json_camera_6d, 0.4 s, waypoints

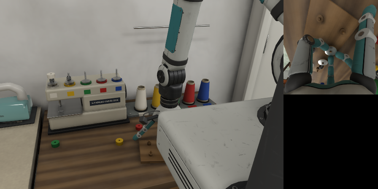R 87 166 808, -2 90 44, 39 -40 83, 27, tips 0 -22 132, 105 -34 136, 13 17 132, -12 17 132, -104 -34 137. Base. Camera 524, 2 -90 -44
{"arm": {"position": [0.087, 0.166, 0.808], "rotation": [-0.923, -0.181, 0.341, 0.385, -0.397, 0.833], "gripper": 0.027, "thumb": [0.000, -0.022, 0.132], "index": [0.105, -0.034, 0.136], "middle": [0.013, 0.017, 0.132], "ring": [-0.012, 0.017, 0.132], "little": [-0.104, -0.034, 0.137]}, "base": [0.000, 0.000, 0.000]}

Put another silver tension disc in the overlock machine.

{"arm": {"position": [0.073, 0.131, 0.797], "rotation": [-0.932, -0.170, 0.319, 0.361, -0.401, 0.842], "gripper": 0.012, "thumb": [0.000, -0.017, 0.129], "index": [0.102, -0.033, 0.139], "middle": [0.010, 0.013, 0.130], "ring": [-0.010, 0.013, 0.130], "little": [-0.101, -0.033, 0.139]}, "base": [0.000, 0.000, 0.000]}
